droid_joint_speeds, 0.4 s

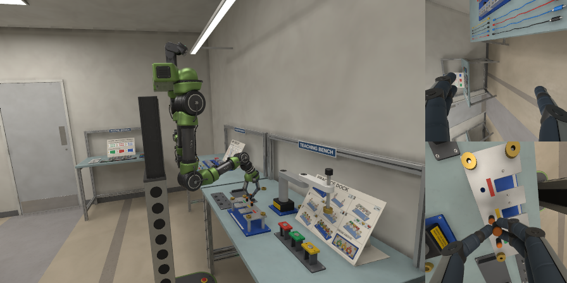R joints -19 -10 114 -16 -72 -151, 428 -126 984, -8 2 -100, -98 17 8, 5, tips 0 -13 145, 12 9 146, -12 9 146. L joints 88 -12 134 0 -108 0, 93 631 1134, 3 82 -58, -2 -58 -82, 126, tips 0 75 145, 12 -74 147, -12 -74 147. Torso joints 801. Base. Camera -92 -1285 1522, 25 96 -16, 96 -26 -6

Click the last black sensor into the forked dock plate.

[0.31, -0.02, -0.24, 0.07, 0.30, -0.10, 1.00, 0.000, 0.000, 0.000, 0.000, 0.000, 0.000, 0.000, 0.000, 0.000, 0.00, 0.00, 0.00, 0.00, 0.00, 0.00, 0.00, 0.000, 0.000, 0.000, 0.000, 0.000, 0.000, 0.000, 0.000, 0.000, 0.000, 0.000, 0.000, 0.000]
